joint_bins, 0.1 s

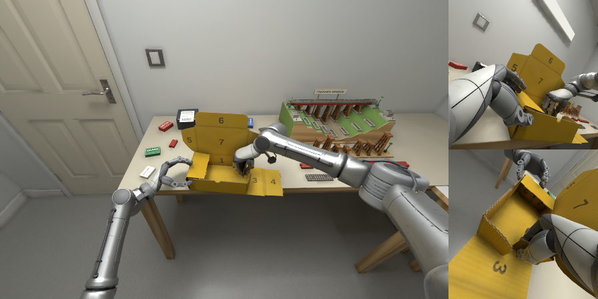R joints 56 39 -60 86 81 -57 -31, 682 -98 868, 4 -7 -100, 19 98 -6, 0, tips 17 41 134, 24 55 134, 6 55 133, -12 53 130. L joints 8 10 3 101 88 -46 -6, 631 125 930, 18 -96 -22, -90 -7 -44, 61, tips 12 -11 134, 25 -88 135, 6 -88 135, -10 -98 131. Torso joints 773. Base. Camera 134 0 1480, 75 -2 -66, -2 -100 0

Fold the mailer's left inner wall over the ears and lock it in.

128 128 128 128 128 128 128 0 128 128 128 128 128 128 128 128 128 128 128 128 129 129 125 130 120 129 133 159 128 128 128 128 128 128 128 128 128 128 130 128 128 128 128 128
